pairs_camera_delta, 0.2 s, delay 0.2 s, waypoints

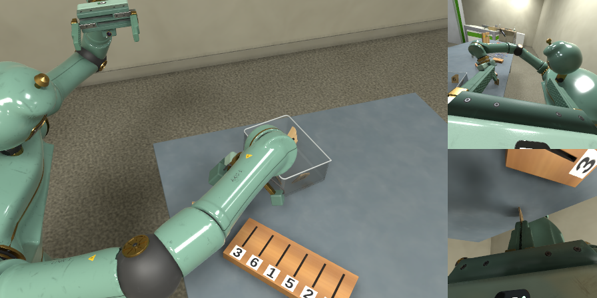R -38 117 826, -57 55 60, -7 70 -71, 2. L -247 -232 836, 23 74 -64, -97 19 -14, 110. Camera 716, 0 -71 -71

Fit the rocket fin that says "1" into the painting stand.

R: position x=+2 y=-13 z=-15 rotation rx=+0.1 ry=-0.6 rz=-0.3 grip=-1 | L: position x=+0 y=+0 z=+0
